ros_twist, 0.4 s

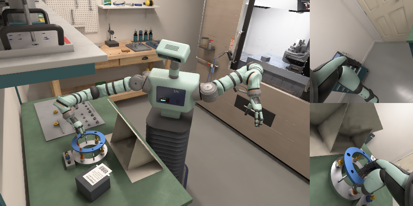R 476 -444 104, 4 10 -99, 43 90 10, 21, tips 13 22 104, 20 56 105, 6 56 105. L 330 448 304, 0 0 -100, -91 -42 0, 81, tips 13 10 103, 18 -89 104, 3 -90 105. Base. Camera 1303 157 882, -85 -18 -50, -24 97 5

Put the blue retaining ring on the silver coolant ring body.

right_twist: {linear: {x: 0.000, y: 0.000, z: -0.034}, angular: {x: 0.00, y: 0.00, z: 0.00}}
right_gripper: {position: 0.006}
right_thumb: {thumb_x: 0.000, thumb_y: 0.000, thumb_z: 0.000}
right_index: {index_x: 0.000, index_y: 0.000, index_z: 0.000}
right_middle: {middle_x: 0.000, middle_y: 0.000, middle_z: 0.000}
left_twist: {linear: {x: 0.000, y: 0.000, z: 0.000}, angular: {x: 0.00, y: 0.00, z: 0.00}}
left_gripper: {position: 0.081}
left_thumb: {thumb_x: 0.000, thumb_y: 0.000, thumb_z: 0.000}
left_index: {index_x: 0.000, index_y: 0.000, index_z: 0.000}
left_middle: {middle_x: 0.000, middle_y: 0.000, middle_z: 0.000}
cmd_vel: {linear: {x: 0.000, y: 0.000}, angular: {z: 0.000}}
